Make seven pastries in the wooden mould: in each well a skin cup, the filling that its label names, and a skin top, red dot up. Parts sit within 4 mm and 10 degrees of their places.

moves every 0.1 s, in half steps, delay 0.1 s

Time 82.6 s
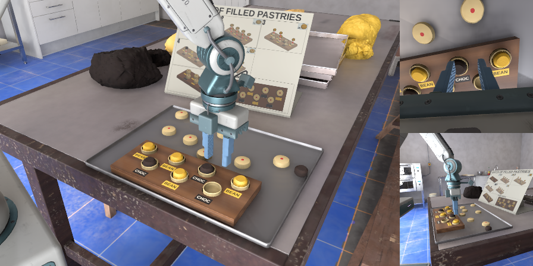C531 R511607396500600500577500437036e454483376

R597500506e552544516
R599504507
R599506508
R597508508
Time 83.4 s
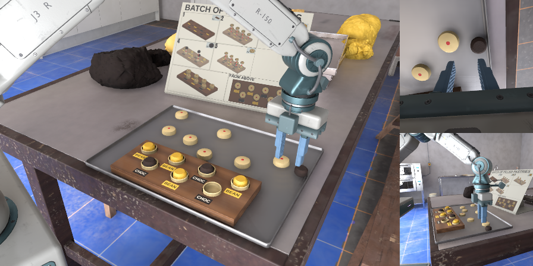C531 R550609398499600500577500437036e476504379

R533508503
hold
R500500500
hold
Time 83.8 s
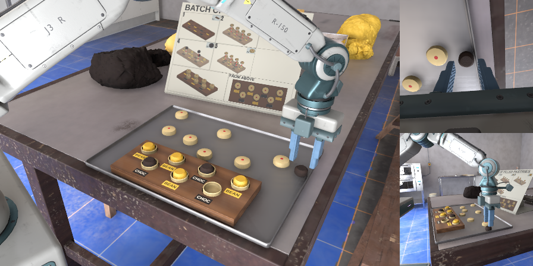C531 R556610398500600500577500437036e481511379

hold
R500512500
R500522500
R500528500
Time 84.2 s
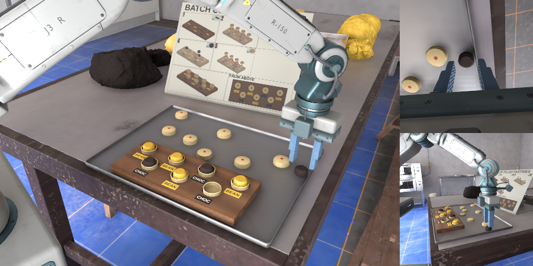C531 R556612398500600500577500437036e481511379

R500520500
R500512500
hold
R500502500
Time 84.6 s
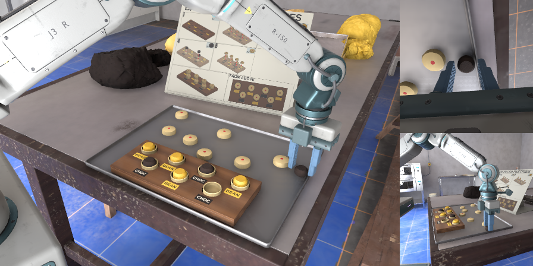C531 R556616398500600500577500437036e482513380

R500500500500500500497
R500500500500500500496
hold
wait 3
R500500500500500500497
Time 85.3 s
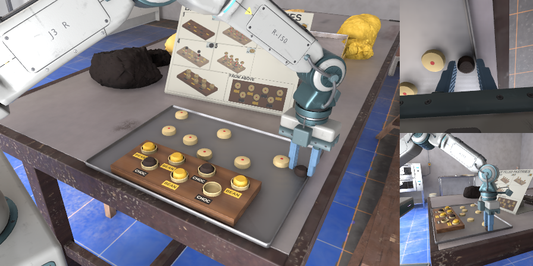C531 R556616398500600500577500437032e483513380

hold
R500500500500500500497
hold
R500498500
R500484500500500500496
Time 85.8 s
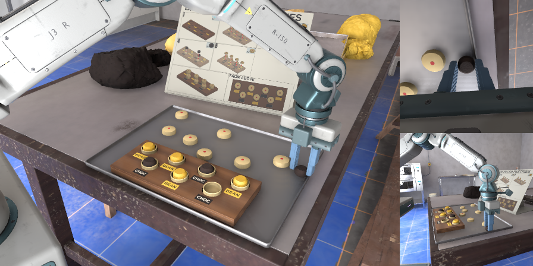C531 R556616398500600500577500437028e483513380

R496470499500500500509
R474460491
R450462481
R426466470
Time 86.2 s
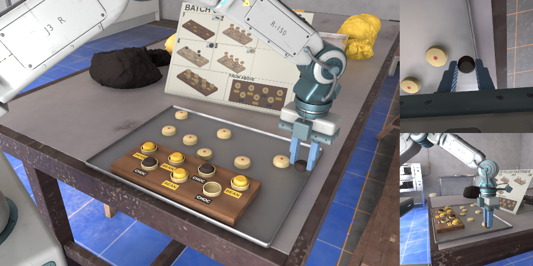C531 R555611398500600500577500437028e480509379

R414474466
R406482466
R407486464
R405490463
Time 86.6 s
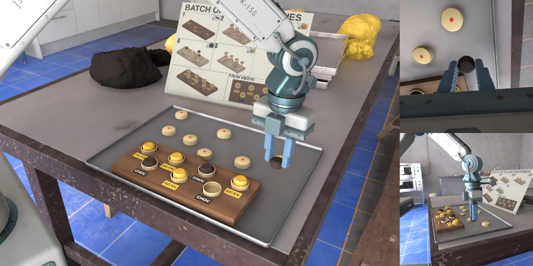C531 R538606392500600500577500437028e470494375

R405494463e444448483
R405500463e446454484
R411502465
R423508471
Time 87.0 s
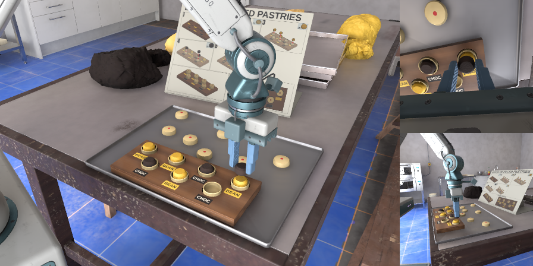C531 R519604385500600500577500437028e458483372

R442510478
R468508487
R489502496
R498500499
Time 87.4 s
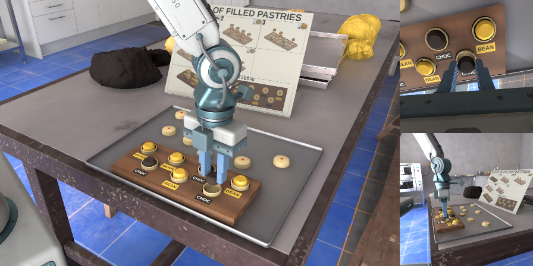C531 R506606380500600500577500437028e453479369

hold
hold
R500514500
R500526500
R498528499
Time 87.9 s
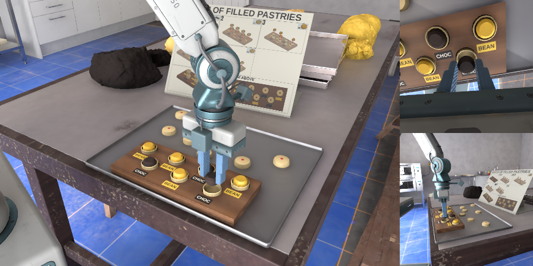C531 R506607380500600500577500437028e453479369

R501522498
hold
R502506501500500500514
hold
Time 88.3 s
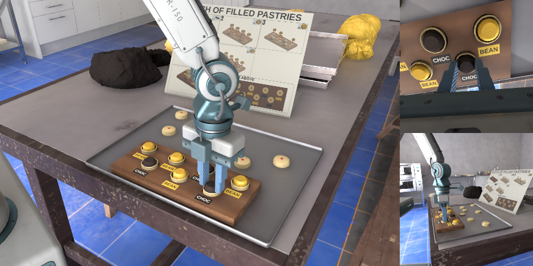C531 R506612380500600500577500437028e456481370

hold
R500500500
R500498500
R500484500
R504472501
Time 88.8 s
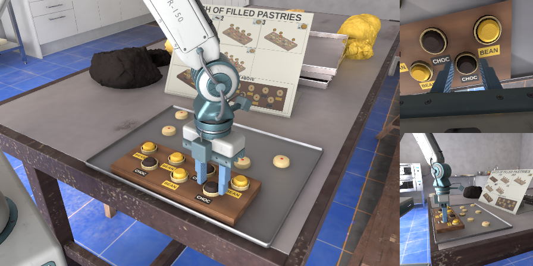C531 R506612380500600500577500437042e456482370

R528470518
R556482540
R580494557
R590500565
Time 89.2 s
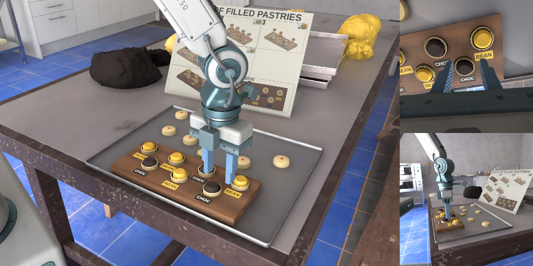C531 R511607383500600500577500437042e456482371

R593502568
R595506569
R594510566
R591514563
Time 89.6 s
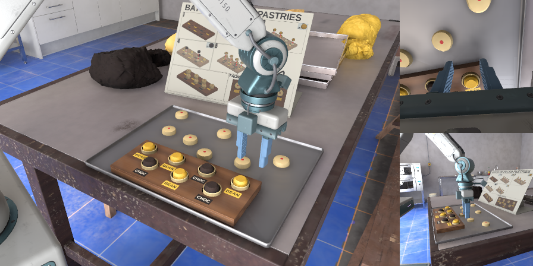C531 R530607397499600500577500437042e466492378

R576518556
R557518543
R532510524
hold
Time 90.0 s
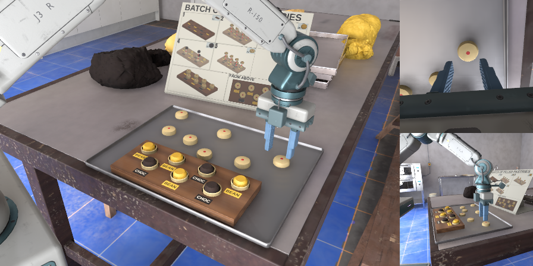C531 R546610407499600499577500437042e475506384

hold
hold
R500500500
R500508500e500504506
